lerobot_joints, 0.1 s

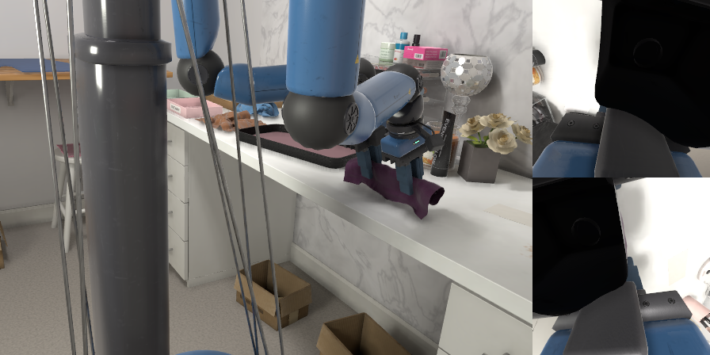R joints -25 -5 104 -8 -81 -65, 450 -76 808, 34 0 -94, 94 1 34, 19. L joints -31 -3 101 -10 -81 -58, 447 40 807, 34 0 -94, -94 -1 -34, 20. Torso joints 707. Base. Camera -302 -709 1126, 50 80 -32, 86 -51 6
{"right_j1.pos": -25.3, "right_j2.pos": -5.0, "right_j3.pos": 103.8, "right_j4.pos": -8.2, "right_j5.pos": -80.7, "right_j6.pos": -65.3, "right_grip.pos": 20, "left_j1.pos": -31.1, "left_j2.pos": -2.7, "left_j3.pos": 101.2, "left_j4.pos": -10.1, "left_j5.pos": -81.2, "left_j6.pos": -58.3, "left_grip.pos": 21, "t1.pos": 707.0, "forward.pos": 0.0, "left.pos": 0.0, "turn_left.pos": 0.0}

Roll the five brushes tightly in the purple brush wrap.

{"right_j1.pos": -25.3, "right_j2.pos": -5.0, "right_j3.pos": 103.8, "right_j4.pos": -8.2, "right_j5.pos": -80.7, "right_j6.pos": -65.2, "right_grip.pos": 19, "left_j1.pos": -31.0, "left_j2.pos": -2.7, "left_j3.pos": 101.2, "left_j4.pos": -10.1, "left_j5.pos": -81.3, "left_j6.pos": -58.4, "left_grip.pos": 19, "t1.pos": 707.0, "forward.pos": 0.0, "left.pos": -0.2, "turn_left.pos": 0.0}
